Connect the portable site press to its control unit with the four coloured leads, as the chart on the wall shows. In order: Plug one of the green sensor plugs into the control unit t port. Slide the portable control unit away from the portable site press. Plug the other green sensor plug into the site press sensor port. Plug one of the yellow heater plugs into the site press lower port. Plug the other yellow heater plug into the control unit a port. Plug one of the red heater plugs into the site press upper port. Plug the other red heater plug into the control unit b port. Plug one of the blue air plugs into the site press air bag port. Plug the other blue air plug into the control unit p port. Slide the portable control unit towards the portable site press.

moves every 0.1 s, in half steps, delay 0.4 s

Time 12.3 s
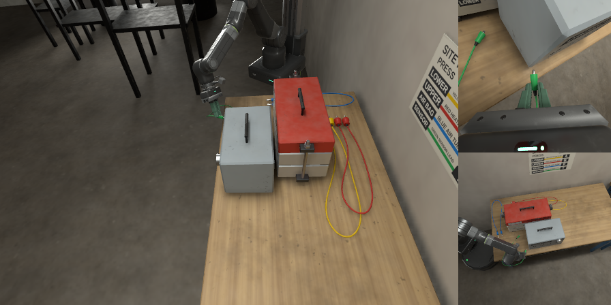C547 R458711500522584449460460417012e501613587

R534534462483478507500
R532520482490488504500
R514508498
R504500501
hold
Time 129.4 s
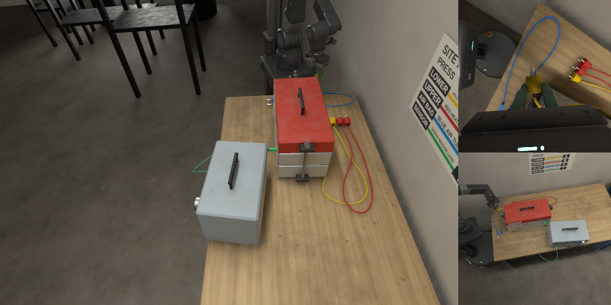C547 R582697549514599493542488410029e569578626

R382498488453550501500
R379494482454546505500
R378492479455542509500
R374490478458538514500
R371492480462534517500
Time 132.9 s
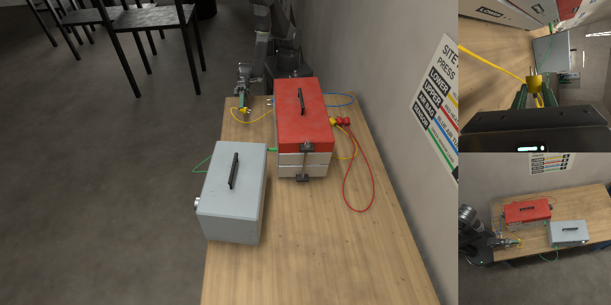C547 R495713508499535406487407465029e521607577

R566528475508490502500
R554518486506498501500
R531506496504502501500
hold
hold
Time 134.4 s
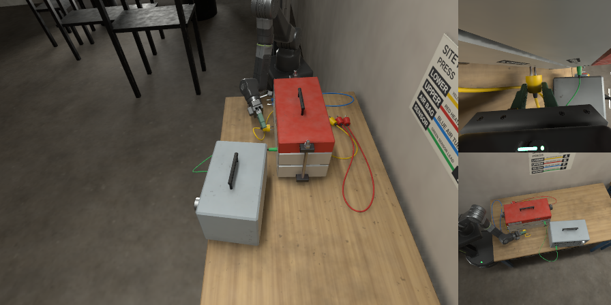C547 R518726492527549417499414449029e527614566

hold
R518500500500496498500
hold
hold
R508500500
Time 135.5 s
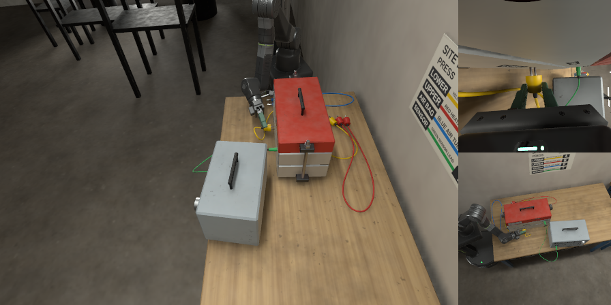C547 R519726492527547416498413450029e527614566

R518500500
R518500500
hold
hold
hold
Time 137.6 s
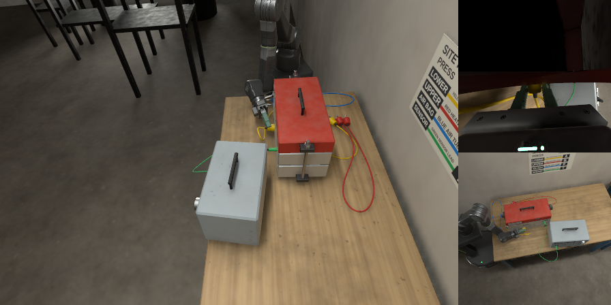C547 R523726492527541413498410456029e529616563

R514498501502502502500
R516498501502504502500
R516500499500496500500
R515500497501490496500
R515500499500492498500
R515498499500498500500
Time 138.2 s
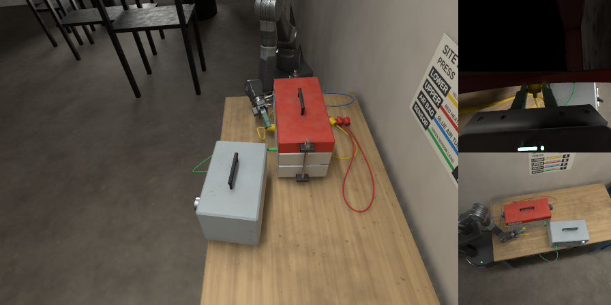C547 R523726492525542413498410456029e531615563

hold
R515498499
R515498499500496500500
hold
hold
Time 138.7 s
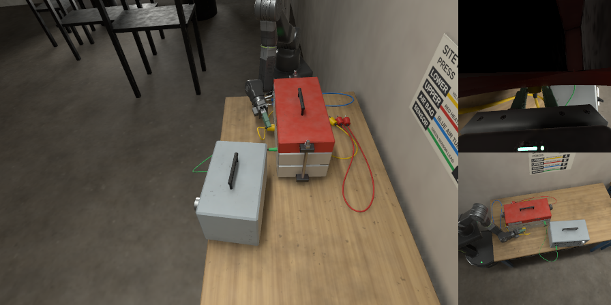C547 R523726492525542413498410456029e530615563

R508498500
R502498500
R500498500
R498498500
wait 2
R500498500500500500514
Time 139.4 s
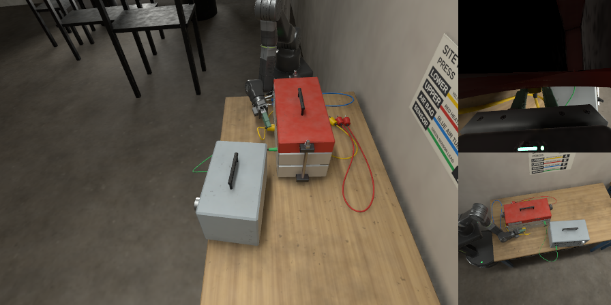C547 R523726492527542413498410456029e529615563

hold
hold
hold
hold
hold
hold
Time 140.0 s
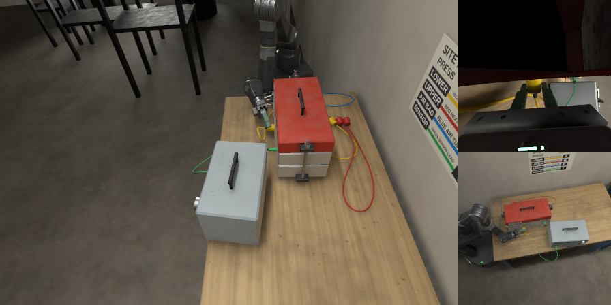C547 R523726492527542413498410456043e529616563

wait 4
R501496504
hold
hold
hold
R494486527
R481468551500500502500
R464438558499500504500
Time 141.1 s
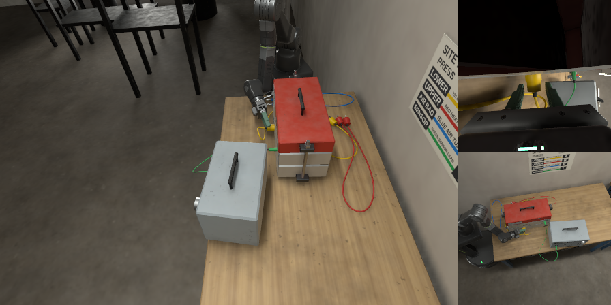C547 R523726492527542413498410456043e529615563

R454416548500502510500
R458398536500504529500
R472390527503506547493
R496386522504502560500
R515386515507498565500
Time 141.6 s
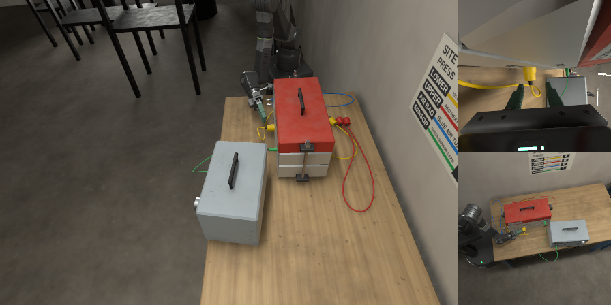C547 R516714502525543413501410456043e526605576

R538394512513494566500
R560406508519490565500
R576418505524486564500
R589430504528484561500
R597444503529484557500
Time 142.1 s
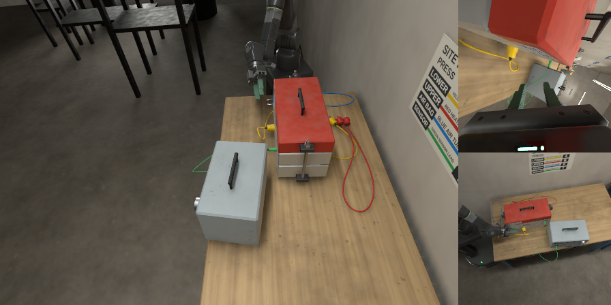C547 R516685508499554416546426451036e550584604

R604456503530482553500
R612470500531480547500
R616484501532478543500
R618498503534476535500
R617512507533476529500
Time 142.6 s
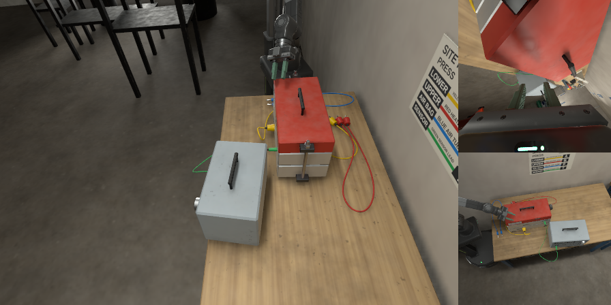C547 R540667508476567430582476449036e565578625

R616528509534476521500
R614542513536474515500
R607560514539472510500
R601572514542474504500
R591586514545476501500
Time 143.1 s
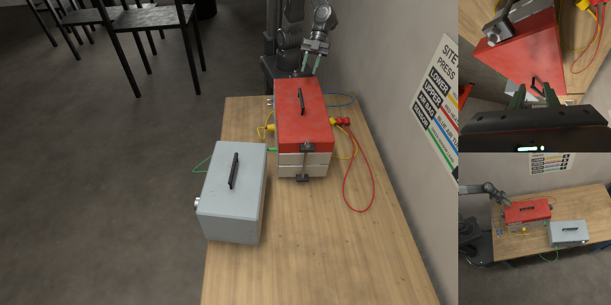C547 R572667510467577445593517467036e572579620

R581596512547476497500
R565604511550480496500
R549610510551486498500
R525616507549490502500
R506614501540492504500
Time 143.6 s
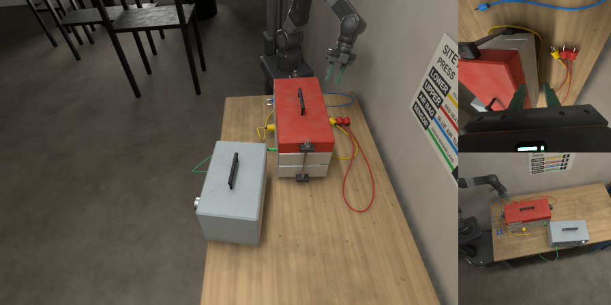C547 R598687513473592471596528500036e586585603

R491598496524496503500
R487574493
R489538496
hold
R498498500
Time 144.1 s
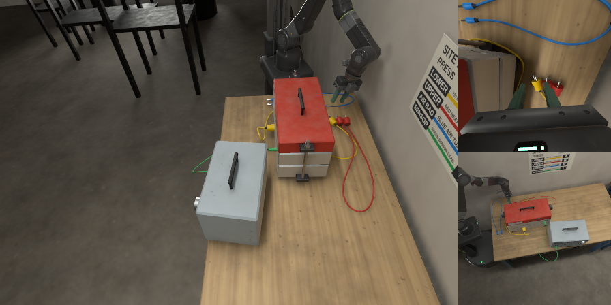C547 R604717514473596505595526519036e600601578

hold
hold
hold
R498498502
R496500499
hold
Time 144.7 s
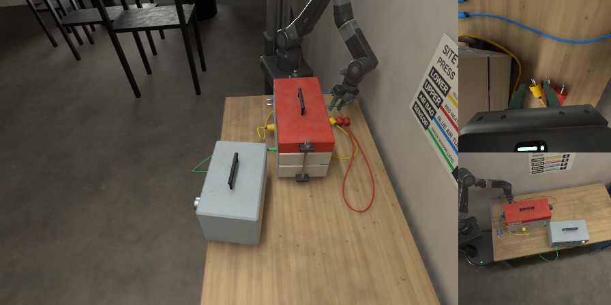C547 R603722513473596505595526519036e600603575

R498498502
hold
hold
R499502494506500499500
R501508484514500501500
R501512476520498500500
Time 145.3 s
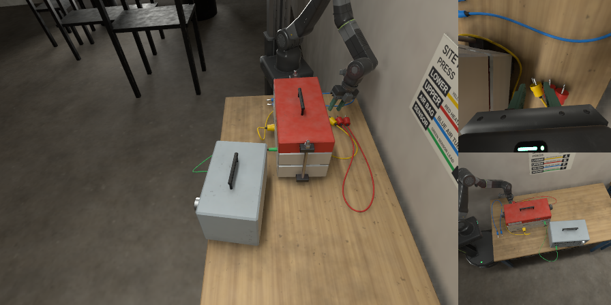C547 R603722512473596505595526519036e600603575

R502512472523498498500
R500512469523498498500
R500512469523498498500
R500514471523498498500
R499514475521498498500
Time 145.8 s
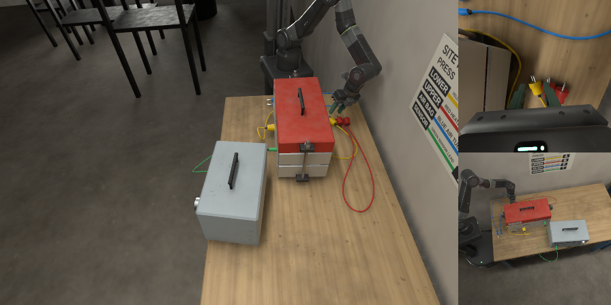C547 R603724507473595518595522523036e601611567

R498516487515498499500
R496518501
R500522512
R503526515
R500538518
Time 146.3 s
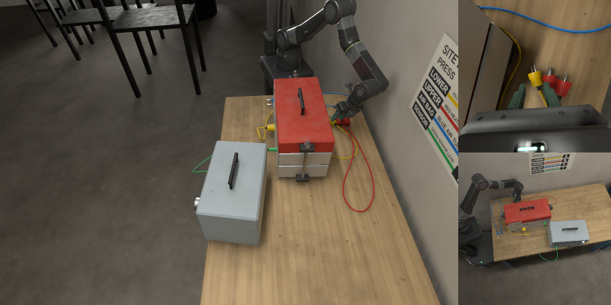C547 R603728500474590535594516529036e602624556

R493534515
R492516509
hold
hold
R500498502500500500463
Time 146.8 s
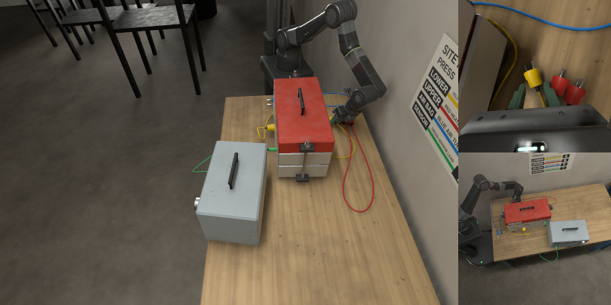C547 R603736503474590535594516529036e604626555

hold
hold
hold
hold
hold
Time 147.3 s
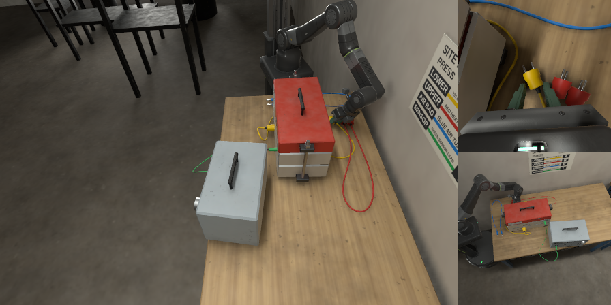C547 R603736504474590535594516529035e603626554

R497496514500510500500
R494494529500520500500
R491494543500528500500
R494494552500532500500
R497496553500536500500
R500500551500536500519
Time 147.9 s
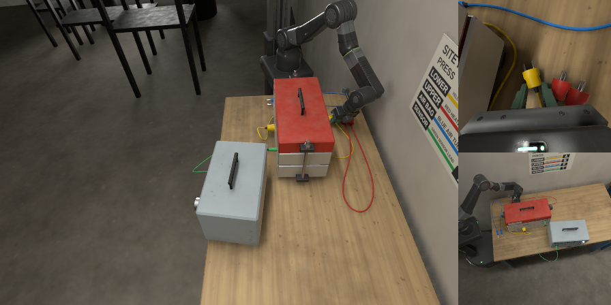C547 R602736507476590537596516522029e603624555

R501502545500530500500
R503502535500522500500
R502500519500514500500
hold
R500500502
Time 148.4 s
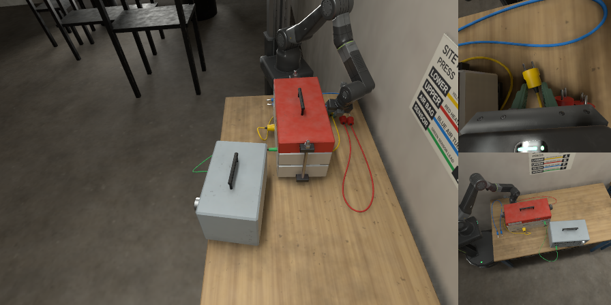C547 R602736520488590542598516492028e599617560

R500498502
R501486496
R502474492500498500500
R502466500494492501500
R503464513487486503500
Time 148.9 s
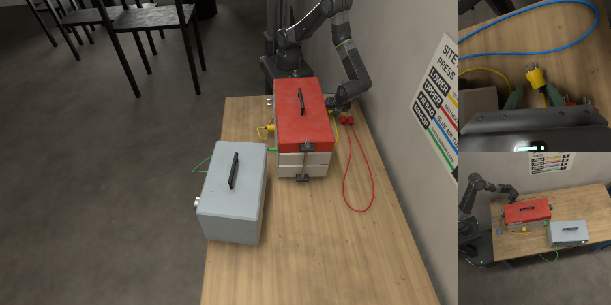C547 R603736522491590543598516486048e598616560

R504466529480480506500
R502470539476474507500
R503472546474472509500
R503474544474472509489
R503478537478476506500
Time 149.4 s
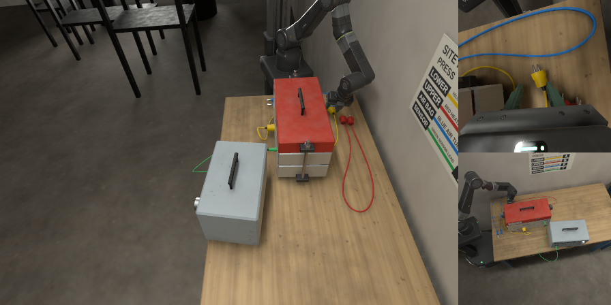C547 R603728524485593534598518494047e599609568

R502482529483482505500
R501490516
hold
R498498502500500500500
hold
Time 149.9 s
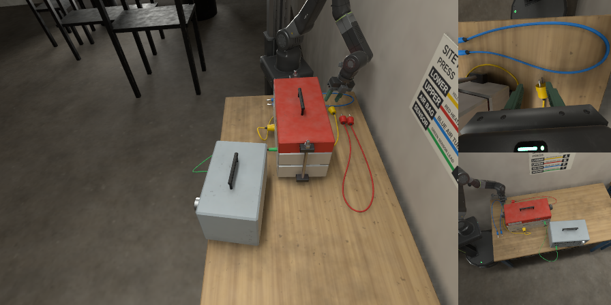C547 R605722534474596509596525512036e600597586

hold
hold
R501506496506500499500
R502512488515502497500
R504516482522502494500
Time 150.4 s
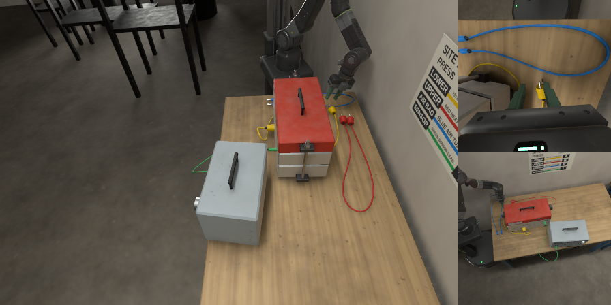C547 R605722534473596507596526512036e600596587

R504518480527502495500
R504520478529504496500
R505522476530504494500
R504520478528504493500
R504520480526502495500
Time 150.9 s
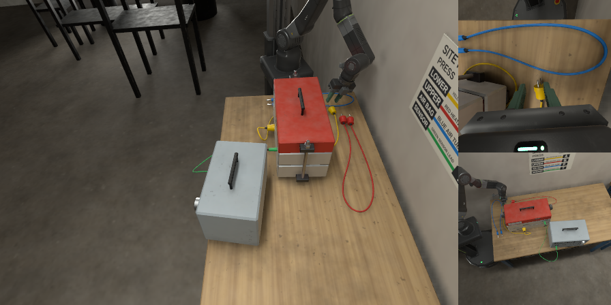C547 R606725531476594522597521515036e602602578

R505526487519502496500
R502530492513502498500
R500528498
R498522502
R498512502
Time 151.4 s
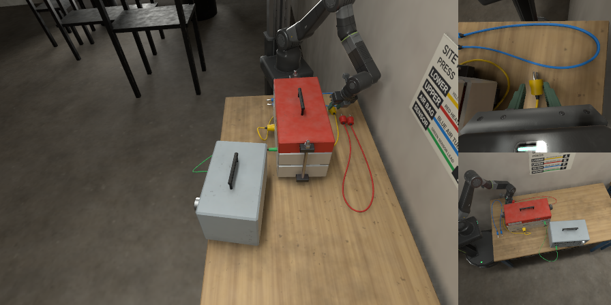C547 R607732525481587545598513516036e603615563

hold
hold
R500498500500500498463
hold
hold
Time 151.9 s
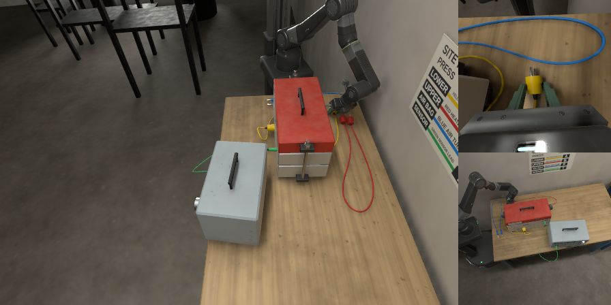C547 R607737525481586547598513516036e604619560

hold
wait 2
R496484522498506502500
R493466544496512501500
R494446560494522499500
R497434567493534496500
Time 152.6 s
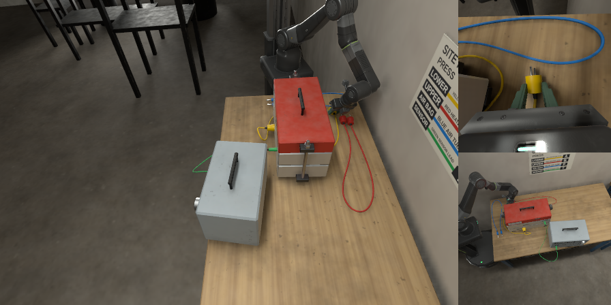C547 R607736524482586547598512516029e604620560

R501426564491542494500
R504422560489548494500
R505422556489550496500
R504426552487552495500
R502434539483556492500
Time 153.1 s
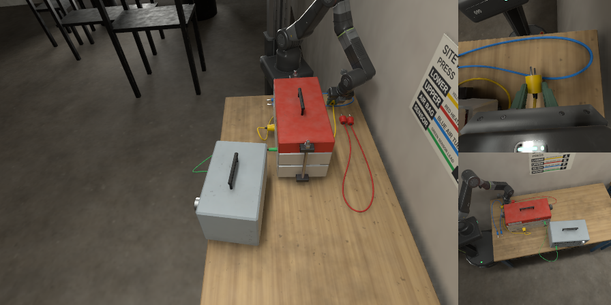C547 R607725537492589545599511495029e597602575

R497442526480558490500
R490452508478560489500
R486460497475564491500
R482464490471566490500
R480464488469566490500
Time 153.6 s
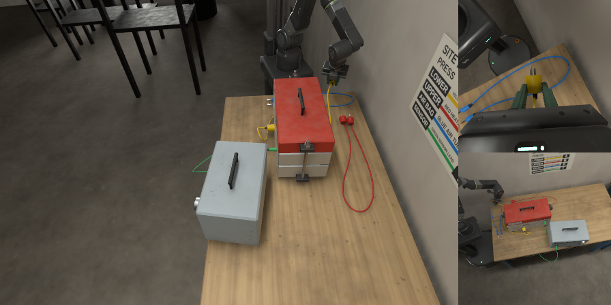C547 R608706550517594530585501448029e582585601

R478464485469566490500
R478464485471564492500
R480470488477554493500
R486476491481542494500
R491486494489524496500
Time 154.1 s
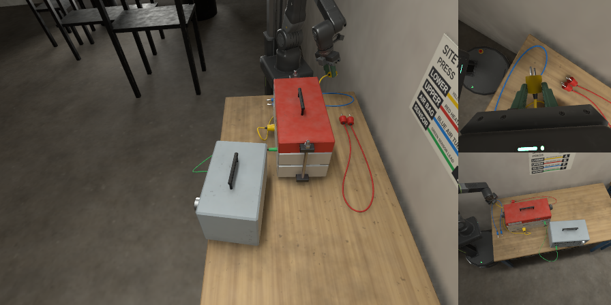C547 R604695548533594490540476411029e571578625

hold
R500500500500502500500
hold
R500500500
hold
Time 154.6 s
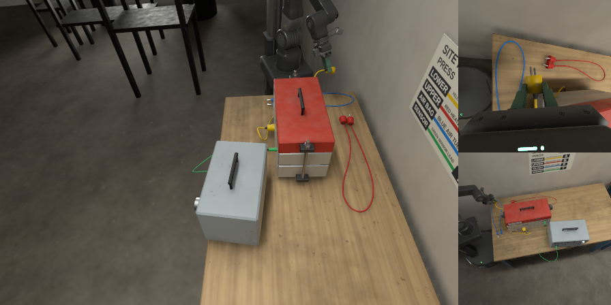C547 R600689546529588462503460409029e566578637

hold
R498500500
R498502500
hold
hold
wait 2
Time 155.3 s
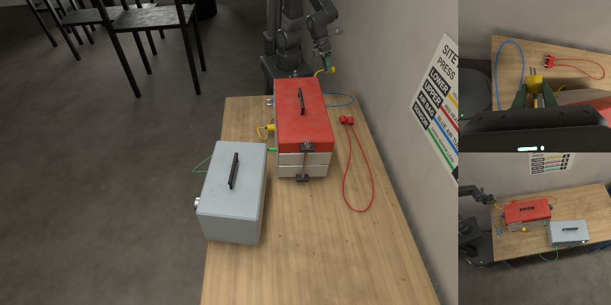C547 R600689546529588462503460408029e566578636

B500499500
B498494500
B496486500
B493477500
B491469500
B489461500
B487455500
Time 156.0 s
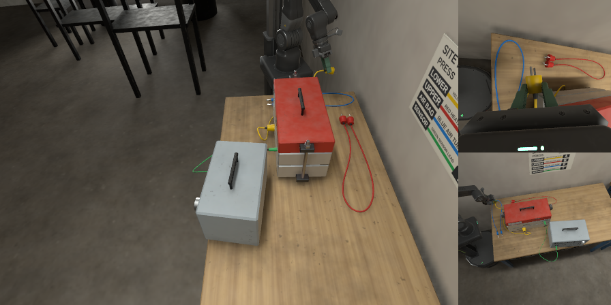C547 R597690546528588462503460408029e563578636

B485449500
B484443500
B483439500
B481436500
B480433500
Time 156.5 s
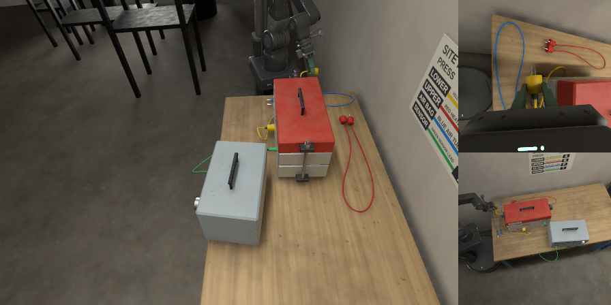C547 R575690548529588462503460408029e541578638

B480431500
B481431500
B481432500
B481434500
B481437500
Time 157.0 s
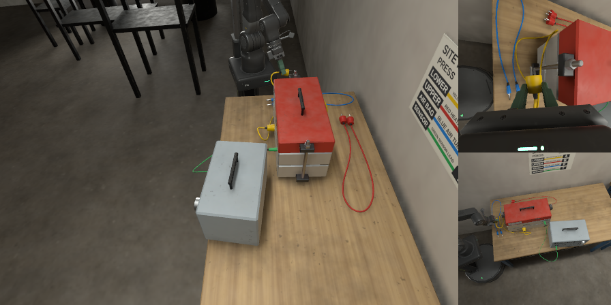C547 R538690551529588462503460408029e505578641

B483441500
B484446500
B486452500
B488458500
B490465500
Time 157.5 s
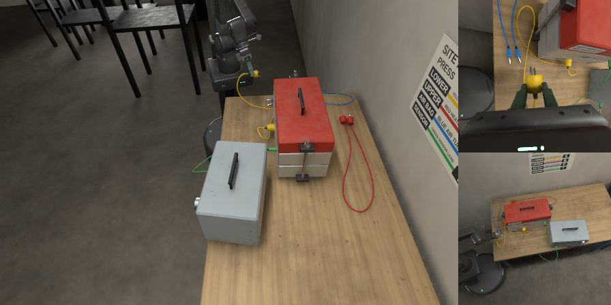C547 R502690554529588462503460408029e469578644

B492473500
B495481500
B497490500
B500495500
B505491500
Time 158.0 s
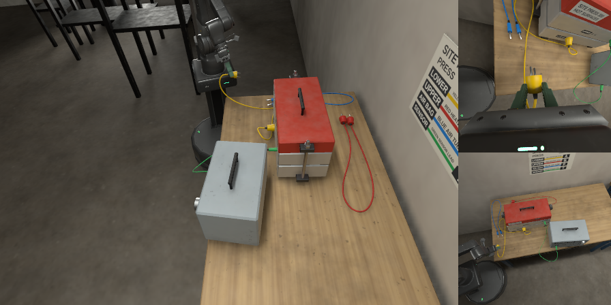C547 R480690556529588462503460408029e447578646

B512480499
B518469499
B524460499
B528452500
B531447500
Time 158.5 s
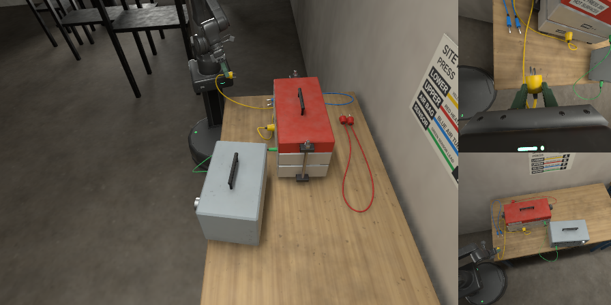C547 R475689554528588462503460409029e441578644

B532445499
B532445499
B531447499
B528452499
B524459499
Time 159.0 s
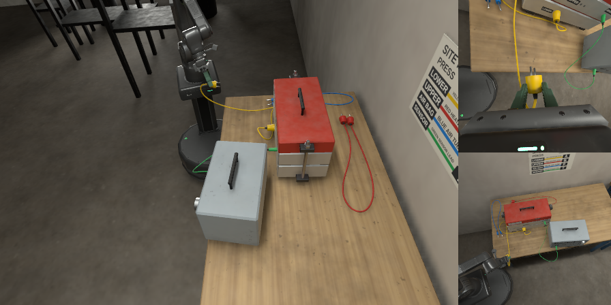C547 R452690533529588462503460408029e418578624

B519468500
B513478500
B506489500
B506496500
B516496500
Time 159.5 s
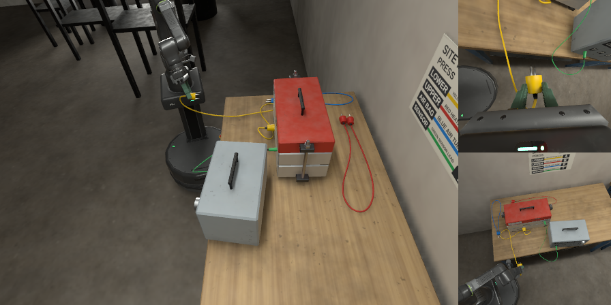C547 R430690515529588462503460408029e398578605

B531492500
B544488500
B553486500
B557485500
B556485500
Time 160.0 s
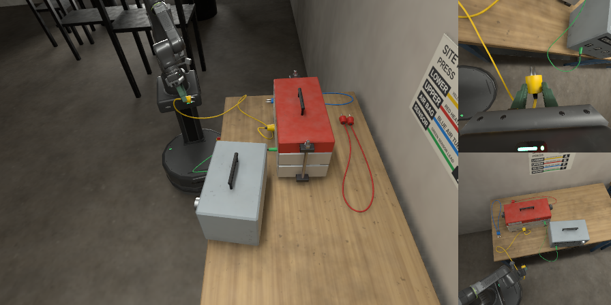C547 R428689507528588462503459409029e395578597

B551486500
B542489500
B529492500
B515496500
hold
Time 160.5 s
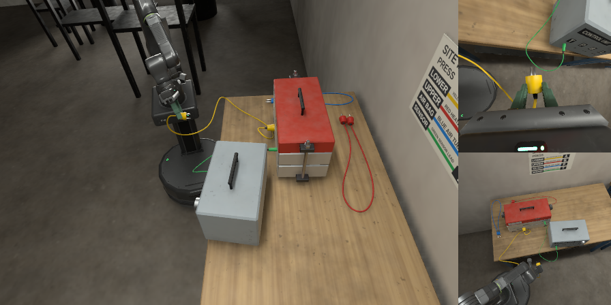C547 R425690476528588462503460408029e392578567

hold
hold
hold
hold
hold
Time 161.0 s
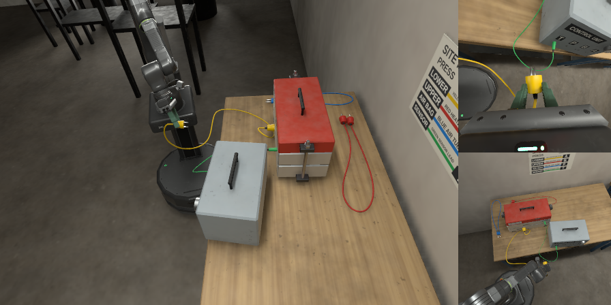C547 R425689468528588462503460408029e392578559

hold
hold
hold
hold
hold
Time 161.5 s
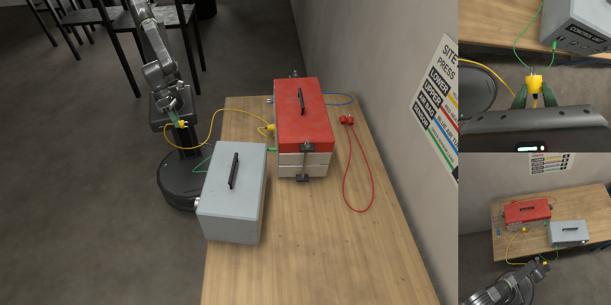C547 R425690468528588462503460408029e392578559

hold
hold
hold
hold
hold
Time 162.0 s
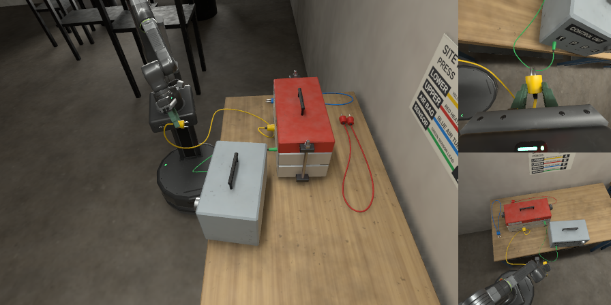C547 R425690468528588462503460408029e392578559

hold
hold
hold
hold
hold
